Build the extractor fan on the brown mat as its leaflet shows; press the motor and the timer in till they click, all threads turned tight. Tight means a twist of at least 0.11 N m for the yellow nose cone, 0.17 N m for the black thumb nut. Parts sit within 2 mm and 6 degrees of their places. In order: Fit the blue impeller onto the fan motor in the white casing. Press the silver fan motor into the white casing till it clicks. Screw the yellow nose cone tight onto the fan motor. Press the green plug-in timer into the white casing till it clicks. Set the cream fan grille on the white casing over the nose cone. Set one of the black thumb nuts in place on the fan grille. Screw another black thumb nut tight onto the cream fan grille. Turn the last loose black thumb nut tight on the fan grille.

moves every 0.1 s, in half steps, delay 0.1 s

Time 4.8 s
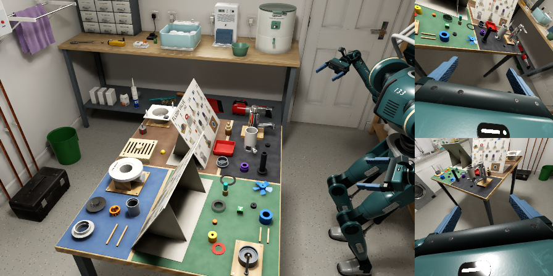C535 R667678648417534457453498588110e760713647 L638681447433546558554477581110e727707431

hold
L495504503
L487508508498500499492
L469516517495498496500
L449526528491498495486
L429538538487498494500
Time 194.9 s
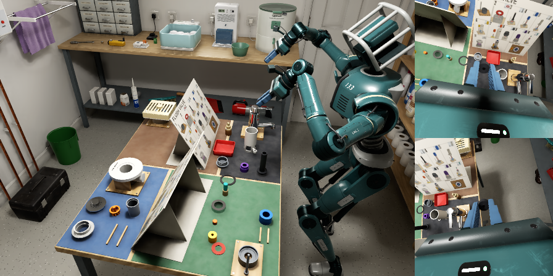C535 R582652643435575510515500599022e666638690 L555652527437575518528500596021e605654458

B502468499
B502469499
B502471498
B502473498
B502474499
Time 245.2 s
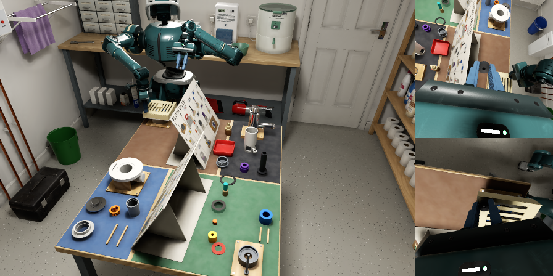C535 R417715615499600499484500599022e370641669 L468652609480575437405500530021e540654656

hold
hold
hold
hold
R500494500 L499506504503496503500
R498486499 L495516509508488507500
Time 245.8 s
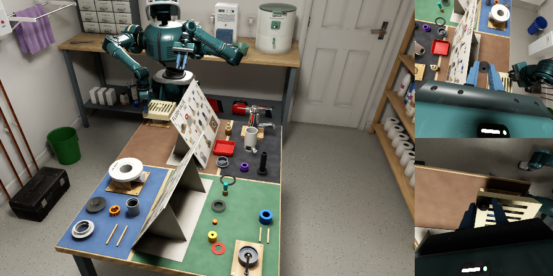C535 R418715615499600499485500599036e370641669 L468652609480575437405500530021e540654656

R493476502494496498500 L490534518517478512500
R484470503486492498500 L483550526526468519500e490506493
R471468505475486498500 L478566535533456523500e489498494
R460472506465480499500 L477578541539446523500e491492495
R449476509456474501500e422448548 L475580545541438522500e485502489
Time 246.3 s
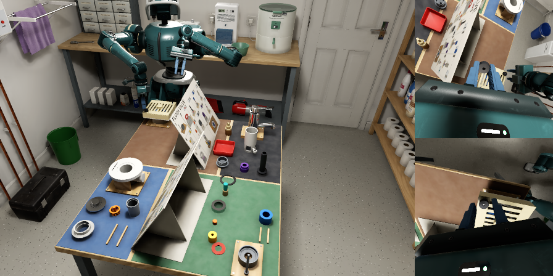C535 R413708616501599485477515596036e358632675 L464666616485585450402481497021e538654655

R442478511451470503500 L475580547542434520500e481504486
R439478514451468508500 L473582546539434517500e480510485
R433480519456466513500 L475584547538432512500e474520483
R423478526467464523500e421500563 L475582545536430507500
R412474531477462533500e412516566 L476578543534432505500
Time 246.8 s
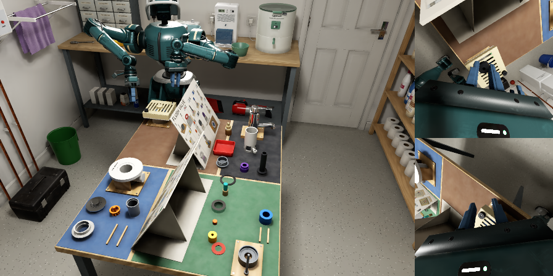C535 R396702620505584445448549570036e336623691 L457689628494597478428481433021e531659650

R401472535487460542500e416518574 L477574539529440501500
R392474541495460549500e421522582 L483570532524450497500
R390472543499460550500e428528588 L489558522516464497500
R392472541499460548500e432538594 L492544512509478499500
R404476537501464542500e447534588 L496530507504490499500
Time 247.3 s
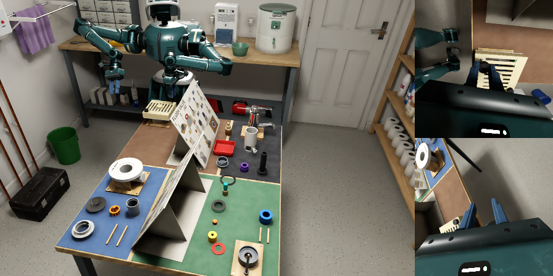C535 R367694630495578437411524538036e314630715 L452707637500600499467499406021e526667648

R423482530502470534500e464530573 L499518502
R445488520500480525500e475528551
R467492512501488515500e486520531
R484496505 L500500500
R496498501499500502500
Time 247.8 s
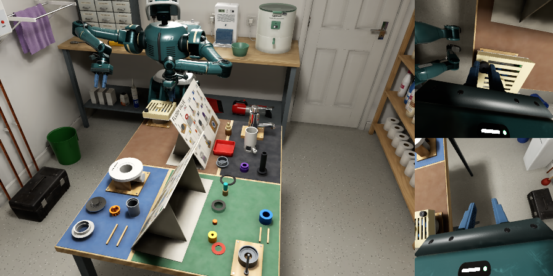C535 R351690637489576436402501517036e308636728 L452711637500600500470500405021e526668648

hold
hold
hold
L500502500501500503500
L500504500503500503500
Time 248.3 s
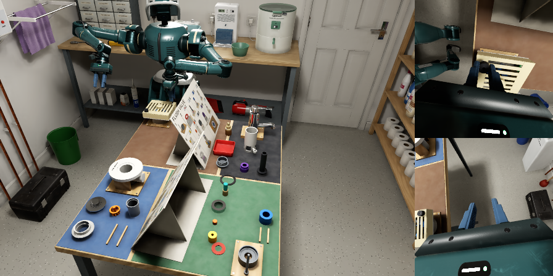C535 R351690637489575435402500518036e308636728 L452711637499600501470500405021e526668648

L500506500505500504500
L500508500
L500510500
L500510500
L500510500
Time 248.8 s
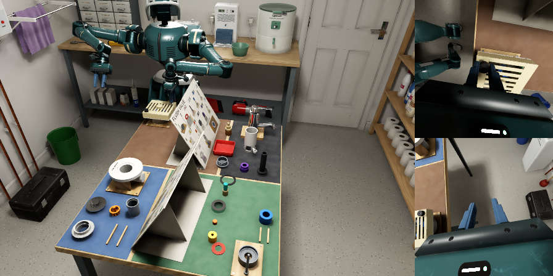C535 R351690637489575435402500518036e308636728 L452713637498600503469502405021e527669649

L500510500
L500510500
L500512500
L500518500
L500500500
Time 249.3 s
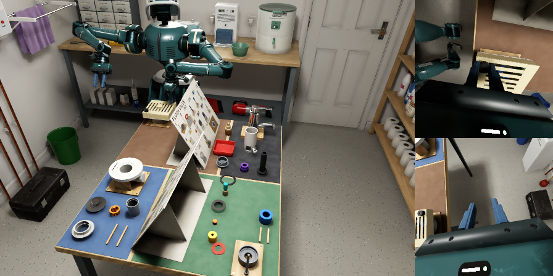C535 R351690637489575435402500518036e308636727 L452714637498600502469501405021e527670649

hold
hold
hold
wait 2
L500502500
L503504499
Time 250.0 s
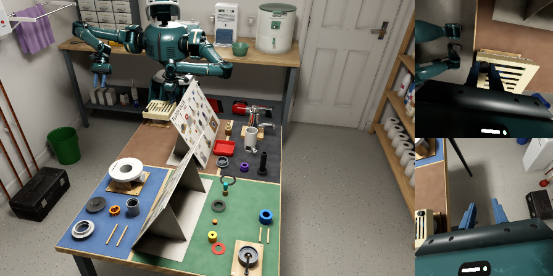C535 R351690637489575435402500518036e308636728 L452714637498600503469502405021e527670649

L503506499
L501508496
L499506497
L497506497
L496506499
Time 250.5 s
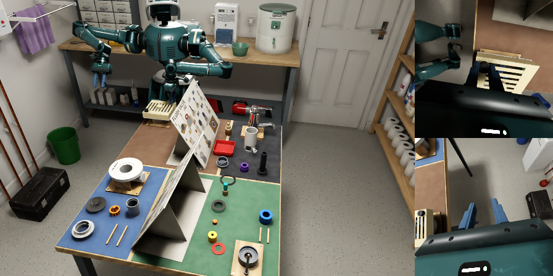C535 R351690637489575435402500518036e308636727 L452714637498600503469502405021e527670649

L497506503
L498506506
L500506506
L503506505
L505506504
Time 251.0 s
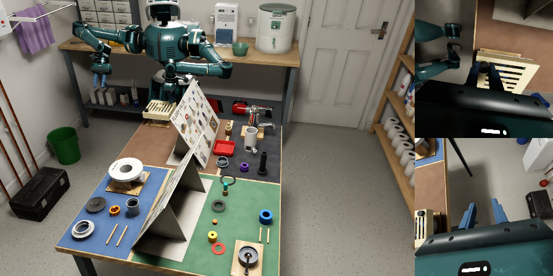C535 R351690637489575435402501518036e308636728 L451714638498600502469501405021e527670649

L506508500
L504506495
hold
L503506490
L501506490
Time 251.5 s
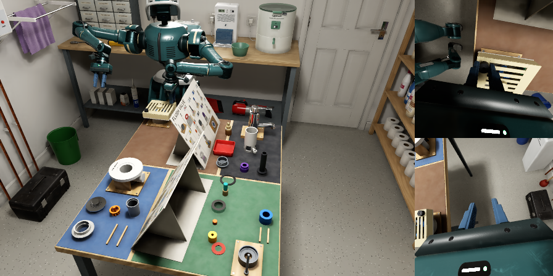C535 R351690637489575435402501518036e308636728 L452714638497600504469503405021e527670649

hold
hold
L502504492
L501502496
hold
hold
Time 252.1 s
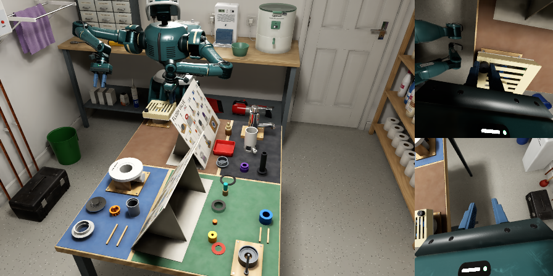C535 R351690637489575435402501518036e308636727 L452714638498600503469503405021e527670649

hold
L504502495
L506504495
L506506494
L504506493
L502506492
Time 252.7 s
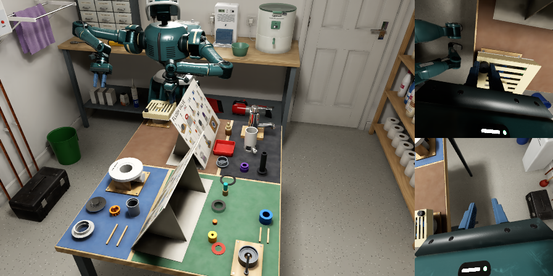C535 R351690637489575435402501518036e308636728 L452714638497600503469502405021e527670649

L500508494
L497506495
L499506497
L498506499
L500506500
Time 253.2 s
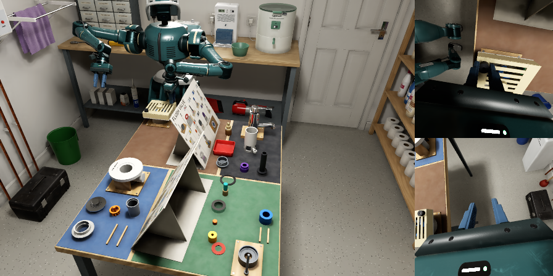C535 R351690637489575435402500518036e308636727 L452714638498600503469502405021e527670649

L502506501
L504506499
L505506497
L506506495
L506506494
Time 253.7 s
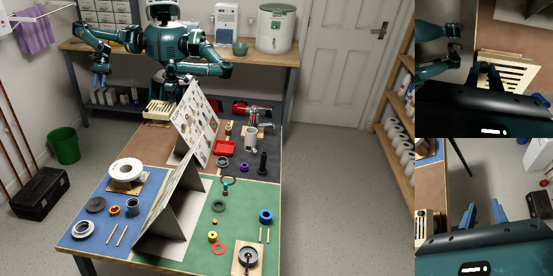C535 R351690637489575435402501518036e308636728 L452714638497600503469502405021e527670649

L503508490
L504508489
hold
hold
L502504492496546501504
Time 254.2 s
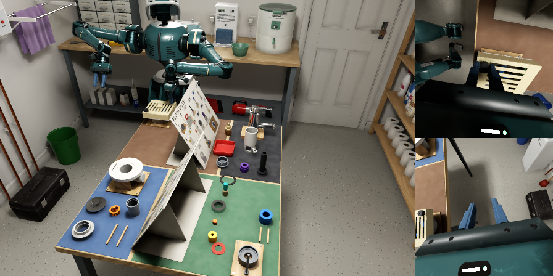C535 R351690637489575435402501518036e308636728 L452714638497600504469503405021e527670649

L501502496495592503500
L501502496495608503500
L501504496494612505500
L501504496494612505500
L499504496494612505500
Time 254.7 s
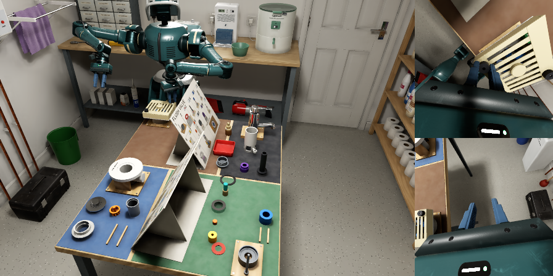C535 R351690637489575435402501518036e308636727 L451714638497600503404498473021e528670649

L499504496496610505500
L499504496496610505500e500494500
L499504496494612505500
L497504495494612505500
L497504497496610505500
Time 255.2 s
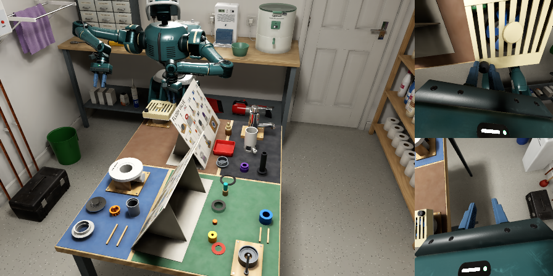C535 R351690637489575435402500518036e308636727 L452714638497600504430495571021e528669649

L497504497496612505500
L497504497496612505500
L496504499498612506500
L496504499498612506500e503490499
L496504499498612508500
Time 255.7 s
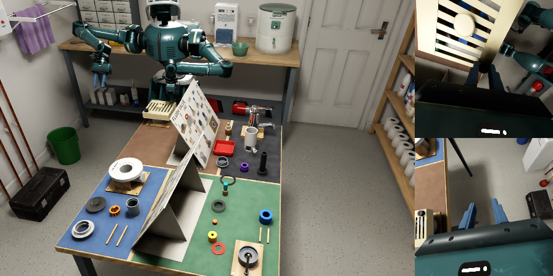C535 R351690637489575435402500518036e308636727 L452714638497600505527495596021e527667649

L498502499496612507500
L498504499496612505500
L497504501499612504500
L499502502498612506500
L500500500498612506500
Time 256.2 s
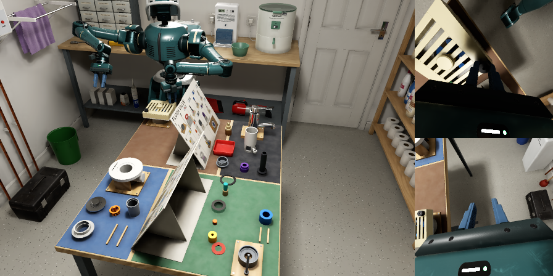C535 R351690637489576435402500518036e308636728 L452715638498600505597501523021e527667649

L500500500496612505500
L500500500497610503500
L500500500497610503500
L501500498497612503500
L501500498497604503500
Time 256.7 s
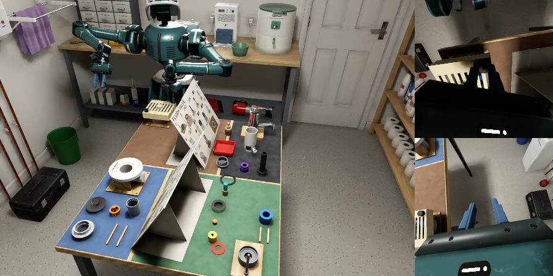C535 R351690637489575435402501518036e308636728 L452715638499600504566504425021e527667649

L502500501499562502500
L500500500499522502500
Le500494500
hold
hold
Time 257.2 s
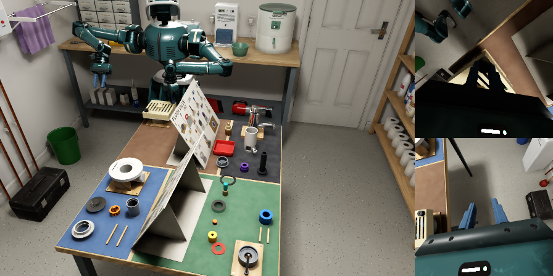C535 R351690637489575435402500518036e308636727 L452715638499600504543504410021e527666649

L502500501500500500510
hold
L500500500
hold
L500500500500492500500
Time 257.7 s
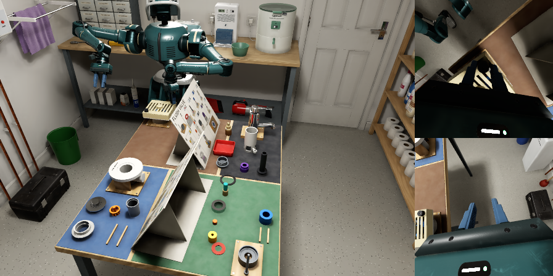C535 R351690637489575435402500518036e308636727 L452715638499600504543504410031e527666649

L500500500501450498500
L498498499501406496500
L498498499501388496500
L500500500501386496500
L500500500503384497500
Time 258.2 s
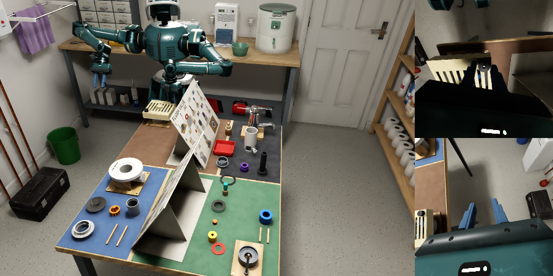C535 R351690637489575435402501518036e308636727 L452715638499600503595502469031e527667649

L500500500503384497500e502500501
L500500500501384496500
L500500500501384496500
L499502502501384496500
L500500500501384496500
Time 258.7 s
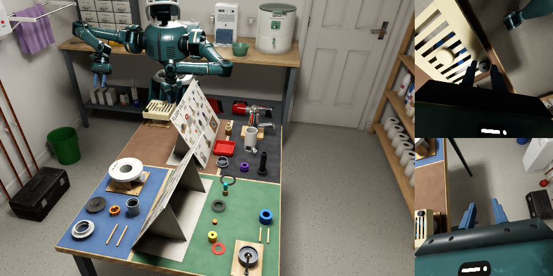C535 R351690637489575435402500518036e308636727 L452715638499600504570498572031e527668649

L500500500501384496500e500498500
L500500500501384496500
L500500500501384496500
L500500500501384496500
L500500500501384496500
